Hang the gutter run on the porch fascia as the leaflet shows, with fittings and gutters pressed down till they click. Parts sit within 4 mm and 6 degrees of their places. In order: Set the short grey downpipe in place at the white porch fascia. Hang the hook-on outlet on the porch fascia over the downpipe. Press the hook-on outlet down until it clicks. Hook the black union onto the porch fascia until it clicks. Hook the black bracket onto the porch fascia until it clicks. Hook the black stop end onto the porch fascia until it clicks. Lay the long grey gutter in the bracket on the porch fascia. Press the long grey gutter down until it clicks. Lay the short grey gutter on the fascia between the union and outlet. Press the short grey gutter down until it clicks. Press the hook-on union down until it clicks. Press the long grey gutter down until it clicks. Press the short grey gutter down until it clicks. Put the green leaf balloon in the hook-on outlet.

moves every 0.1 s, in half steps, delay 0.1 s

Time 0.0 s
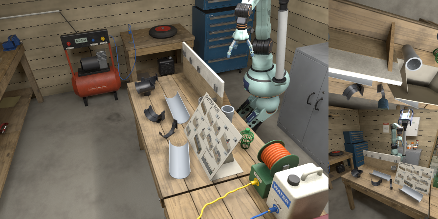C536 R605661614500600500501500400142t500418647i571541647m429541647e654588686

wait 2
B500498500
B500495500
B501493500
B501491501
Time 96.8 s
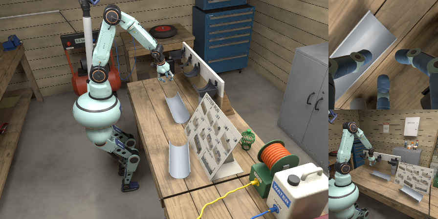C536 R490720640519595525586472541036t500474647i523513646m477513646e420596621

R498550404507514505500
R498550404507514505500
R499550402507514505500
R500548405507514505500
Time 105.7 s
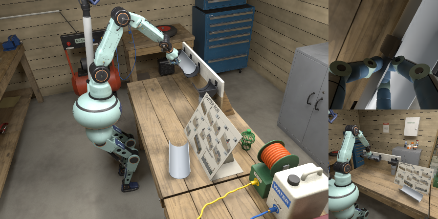C536 R511708690533585542587456521000t500492644i504504646m495504645e428601634

Rt500509495i488492492m512493492
R500496500t500499500i501500500m499500500
R500494500t500497500i502501500m498501500
R498482496t500496499i504502499m496502499
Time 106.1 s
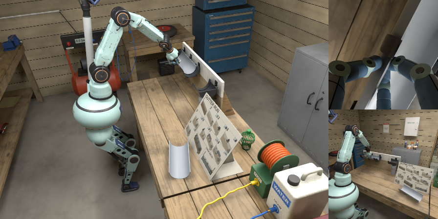C536 R511707690533585542587456521003t500488645i506506647m493505646e428601634

R499470494499498502500t500487500i512506500m489506500
R503458495491494503500t500485501i513506500
R512456504481486506500t500492502m491504501
R524474521469474510500t500500501i505502500
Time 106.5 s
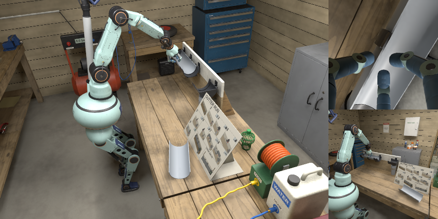C536 R511699689529588537587460529028t500475646i518511646m483510646e426600634

R533496537458466515500
R538508543453462519500
R535508544456460521500
R530506538465466519500
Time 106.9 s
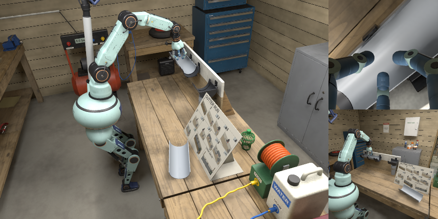C536 R518700697509599512578485561028t500478646i519512646m481511647e441614646

R522504528474474516500
R511502515486486510500
hold
hold
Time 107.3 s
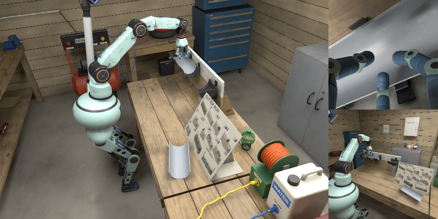C536 R521700701500600500570500571028t500478646i519512646m481511647e448627654

hold
R500520500t500506500i496497500m505497500
R500538500t500511500i491494500m510495500
R500548500t500510500i491494500m509495500
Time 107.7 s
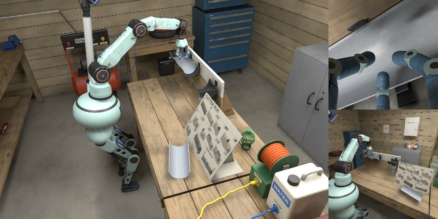C536 R521704701500600500570500571020t500483647i516509646m485509647e449627654

R500548500t500509496i489494495m512493494
R500544500501498498500t500502500i497498500m503498500
R500540500t500510495i488494493m512493492
R500530500500500500500t500520488i476487482m524486481
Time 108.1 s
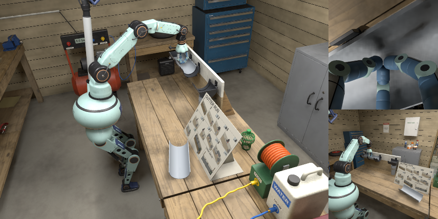C536 R521714700500600501570499572001t500491645i508504645m494504645e450629655

R502524501t500503499i495497498m505497498
R502520501t500498501i501501501m500500501
R501528503t500495502i503502502m497502502
R501534503t500503498i493496496m507496496
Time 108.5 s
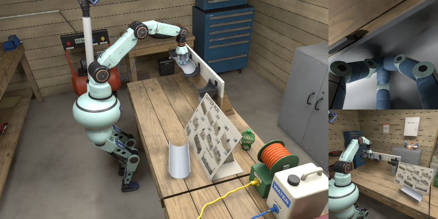C536 R521716700501600501570499572000t500493643i507504644m494503644e450630655

R501540503t500511494i484491489m516491489
R501542503t500520488i474485479m526485478
R501538503t500528480i466481466m534481465
R501518503t500528480i466481465m534480464
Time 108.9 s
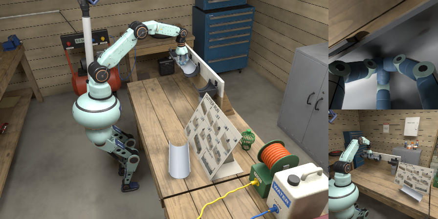C536 R521716700501600501570499572000t500494642i505503642m495503642e450630655

R502492504
R502458504t500527479i466481464
R500422500t500527479i467481465
R497410498t500525481i468482468m532481467
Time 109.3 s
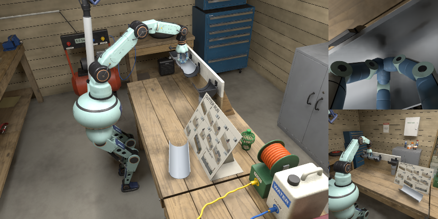C536 R521708701500600500570500572000t500495643i505503643m496503643e449628655

R498430499t500524483i470483471m531482470
R502468501t500523483i470483472m530482471
R502492501t500522484i471483473m529482472
Rt500522485i471484474m529483473
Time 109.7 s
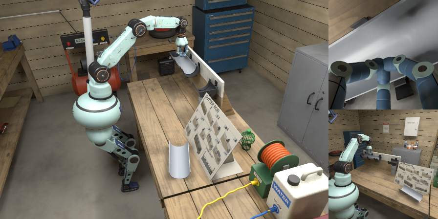C536 R521699701500600500570500572000t500494643i505503643m495503643e448626654

Rt500518488i475485479m525485478
R500514500t500513492i482489486m519489486
R500536500t500507496i489493492m512494492
R500552500t500500499i497497497m504498497
R500554500t500495501i504501501m498502501
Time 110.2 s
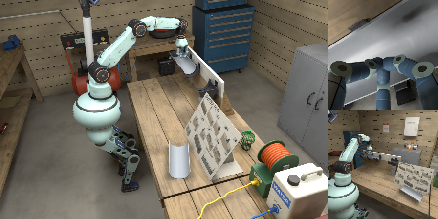C536 R521703701500600500570500572000t500493644i506503644m495503644e448627654

R500552500m498502501
R500548500i502501501
R500538500t500508496i490494494m510495494
R498528499t500521487i474486479m525485479
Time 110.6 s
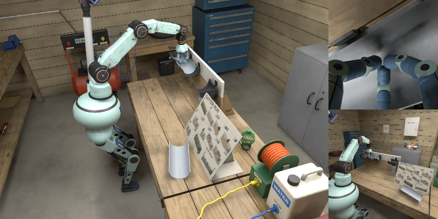C536 R521714701500600500570500572003t500489644i509504644m493505644e450630655

R500520500t500531477i465480462m534480462
R500520500
R502526501i466482464
R502534501t500526480i466482465m532480465
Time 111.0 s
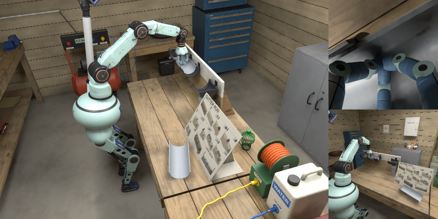C536 R520716700501600501570499572000t500495641i506502642m497504642e450630655

R502540501
R503548502
R503552502t500527480i465482465m532479465
hold
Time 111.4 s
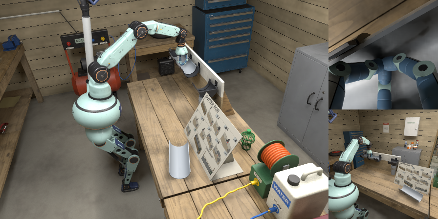C536 R520717700501600501570498572000t500495641i506502642m497504642e450630655

R503536502i465482466
R502510504
R503476502
R502438501i465482465
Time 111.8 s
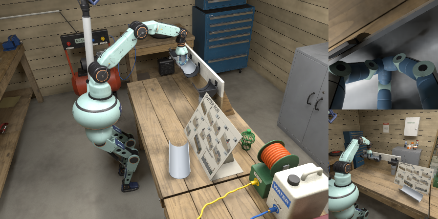C536 R521716700500600500570500572000t500495642i506502643m497504642e450630655

R498410499t500526480m532479465
R497406501t500525481i466482467m531480467
R500424500i467483468m530480468
R502442501t500524482i468483469m530480469
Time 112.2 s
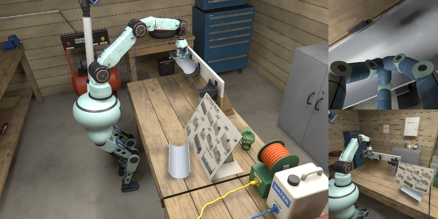C536 R521698700500600501570499572000t500495642i507502643m497504643e447625654

R500466500t500524483i468483470m529481470
Rt500522483i469484471m528481471
Rt500517488i475488479m522484479
Rt500512492i481492486m516488486
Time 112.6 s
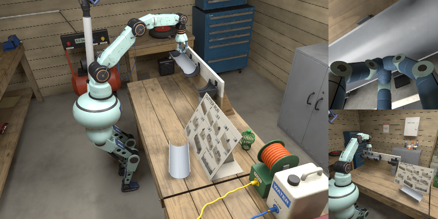C536 R521692700500600501570500572000t500494643i507502643m497504643e447625654

Rt500507496i487496492m510491492
R496500478500502500500t500503497i491498494m505494494
R492498448500506500500t500491501i504505500m493501500
R487496420499510497500t500481503i516511503m481508503
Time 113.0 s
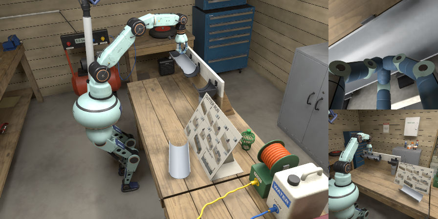C536 R520692695500600500571499570000t500491643i507503643m494504643e445621650

R483496401501512496500t500480503i518512504m479510504
R482500393501512496500m485509503
R483504391499512497500t500495500i506504501m493504501
R483510394499512497500t500500501
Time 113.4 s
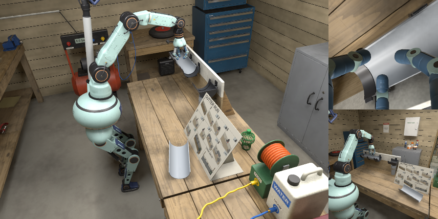C536 R516692673504600501577497564040t500472646i524514646m475513646e437608638

R482514395499512497500m501500500
R482518393498512496500
R483522394498512496500i499499500
R484526397499512497500
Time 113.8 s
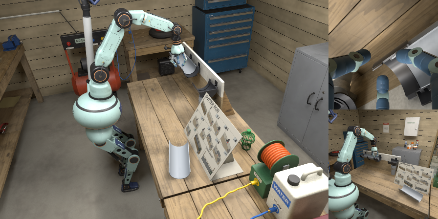C536 R512696650507600501582494556039t500473647i524514646m476513646e430602629

R482528395499512497500
R482528395499512497500t500501500m501500500
R482528395499512497500
R484528397501512496500
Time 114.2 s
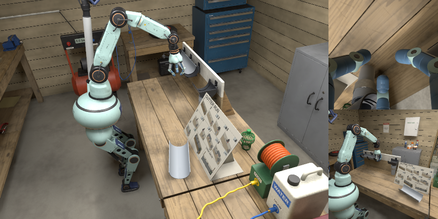C536 R509702627509600501587492549037t500473647i523513646m477513646e427599622

R484528397501512496500
R484530397499512497500
R484530397499512497500
R482530395498512496500
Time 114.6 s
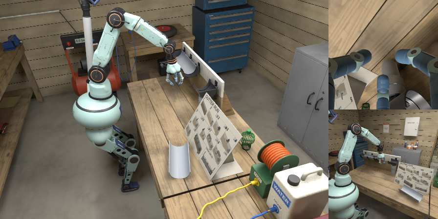C536 R505709605512599501591489540037t500474647i523513646m477513646e426598615

R484528397498512496500
R482528395501512496500
R482528395501512496500
R483528398499510497500
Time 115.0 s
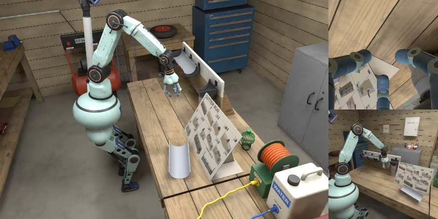C536 R501715582515599500594486532037t500474647i523513646m477513646e428600608

R483528398499510497500
R484530397501512496500
R484528397501512496500
R482528395501512496500
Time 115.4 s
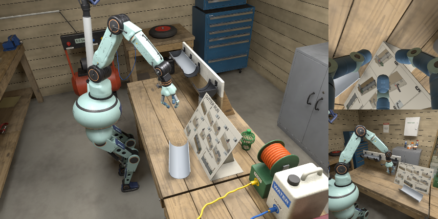C536 R498721559518598500596483524037t500474647i523513646m477513646e432603597

R482528395501512496500
R482528395501512496500
R482530395502512497500
R482530395502512497500
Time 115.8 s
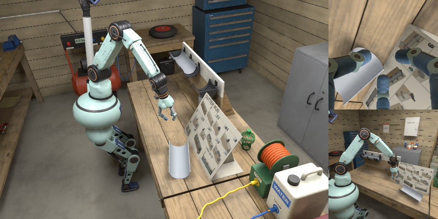C536 R494727537521598501597480515037t500474647i523513646m477513646e434610584

R484528397499512497500
R484528397499512497500
R484528397501512496500
R483530398502512494500
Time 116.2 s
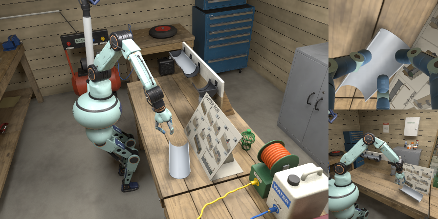C536 R490733514523597500597477506037t500474647i523513646m477513646e435619570

R483530398501512496500
R485524412502510497500
R489518432501508498500
R492512458
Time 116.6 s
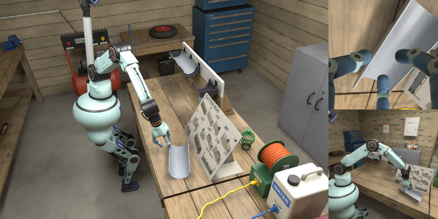C536 R487739495525597500597475498037t500474647i523513646m477513646e434630557

R499504484498502499500
R501500498
hold
hold
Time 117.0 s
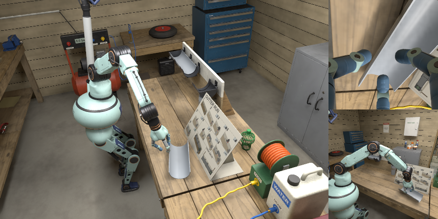C536 R487739493526597499597474498037t500474647i523513646m477513646e434631556

R507516500
R517538500
R523554499
R520562499
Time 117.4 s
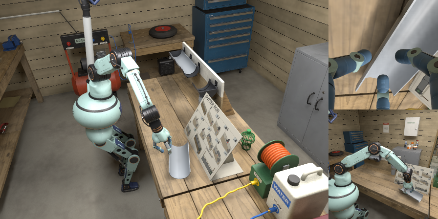C536 R490746493525597499597475498037t500474647i523513646m477513646e437636554

R514556500
R509546501
R504528501
hold
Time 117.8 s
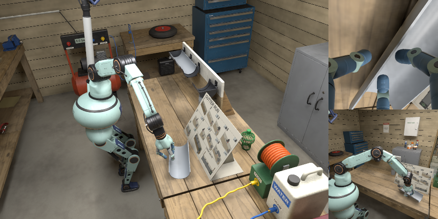C536 R492756493525597499597475498037t500474647i523513646m477513646e439643552

hold
Rt500503500i498499500m501500500
Rt500505500i496498500m504498500
Rt500505500
Rt500505500i496498500m504498500
